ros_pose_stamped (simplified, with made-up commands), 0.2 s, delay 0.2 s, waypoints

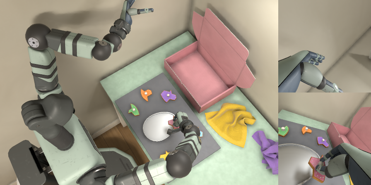R 506 -59 99, -28 22 -94, 62 79 0, 4, tips 13 27 104, 13 51 106, 6 36 59, -8 34 53. L 566 246 646, 97 -19 15, -18 -98 -6, 81, tips 13 10 103, 18 -89 104, 3 -89 105, -11 -90 102. Camera 205 -410 1473, 16 39 -91, 85 -52 -8
right_pose: {position: {x: 0.5064, y: -0.0587, z: 0.0990}, orientation: {x: -0.321, y: -0.930, z: -0.058, w: 0.170}}
right_gripper: {position: 0.0036}
right_thumb: {thumb_x: 0.0128, thumb_y: 0.0273, thumb_z: 0.1044}
right_index: {index_x: 0.0130, index_y: 0.0508, index_z: 0.1056}
right_middle: {middle_x: 0.0057, middle_y: 0.0363, middle_z: 0.0593}
right_ring: {ring_x: -0.0083, ring_y: 0.0339, ring_z: 0.0529}
left_pose: {position: {x: 0.5655, y: 0.2455, z: 0.6459}, orientation: {x: 0.645, y: -0.083, z: 0.758, w: 0.050}}
left_gripper: {position: 0.0806}
left_thumb: {thumb_x: 0.0126, thumb_y: 0.0103, thumb_z: 0.1033}
left_index: {index_x: 0.0178, index_y: -0.0890, index_z: 0.1043}
left_middle: {middle_x: 0.0033, middle_y: -0.0895, middle_z: 0.1053}
left_ring: {ring_x: -0.0106, ring_y: -0.0901, ring_z: 0.1021}

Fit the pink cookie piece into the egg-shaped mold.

right_pose: {position: {x: 0.5065, y: -0.0393, z: 0.0955}, orientation: {x: -0.174, y: -0.968, z: -0.035, w: 0.178}}
right_gripper: {position: 0.0000}
right_thumb: {thumb_x: 0.0125, thumb_y: 0.0296, thumb_z: 0.1032}
right_index: {index_x: 0.0130, index_y: 0.0476, index_z: 0.1042}
right_middle: {middle_x: 0.0056, middle_y: 0.0363, middle_z: 0.0592}
right_ring: {ring_x: -0.0083, ring_y: 0.0339, ring_z: 0.0537}
left_pose: {position: {x: 0.5653, y: 0.2460, z: 0.6460}, orientation: {x: 0.645, y: -0.083, z: 0.758, w: 0.050}}
